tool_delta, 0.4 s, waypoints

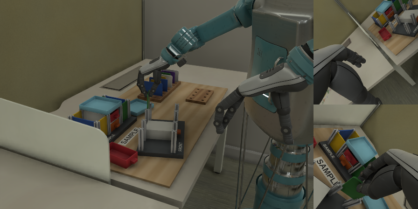R -23 378 960, -6 100 2, -99 -6 12, 0, tips 15 40 124, 24 53 125, 6 54 124. L 183 256 469, 0 100 0, 91 0 -40, 96, tips 15 12 123, 21 -106 124, 4 -106 125. Base. Camera 1278, 1 40 92, 100 -2 0

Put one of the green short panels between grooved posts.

R497498537500501500501t502515494i498491496m500493496 L500500500 B500500500
